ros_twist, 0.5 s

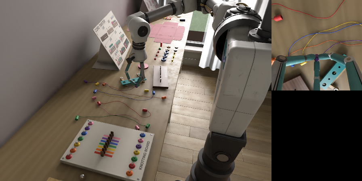R 415 -310 55, 4 0 -100, 76 -65 3, 8, tips 0 -11 198, 9 5 198, -9 5 198. Base. Camera 114 502 645, 28 -76 -59, -93 -36 1

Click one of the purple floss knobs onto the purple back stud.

twist: {linear: {x: 0.205, y: 0.010, z: 0.167}, angular: {x: 0.03, y: -0.12, z: -0.69}}
gripper: {position: 0.000}
thumb: {thumb_x: 0.000, thumb_y: 0.000, thumb_z: 0.000}
index: {index_x: 0.000, index_y: 0.000, index_z: 0.000}
middle: {middle_x: 0.000, middle_y: 0.000, middle_z: 0.000}
cmd_vel: {linear: {x: 0.000, y: 0.000}, angular: {z: 0.000}}
